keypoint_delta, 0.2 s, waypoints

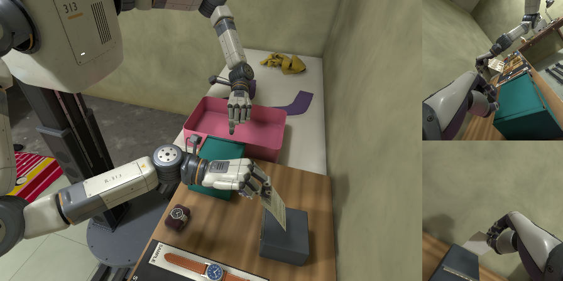R 121 443 328, 74 64 -19, 62 -77 -16, 0, tips 15 41 124, 24 52 125, 6 53 125, -10 42 56, -22 42 51. L 72 496 612, -8 82 -57, 11 57 81, 5, tips 15 -32 124, 16 -61 125, 6 -43 75, -10 -40 66, -21 -39 60. Base. Camera 1443, 0 66 75, 100 -1 0

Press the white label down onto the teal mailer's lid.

R493501514501500500501500500t501506498i499496498m500497498r500500500l500500500 L500500500500502504499497496t500500500i499499500m500500500r500500500l500500500 B500500500
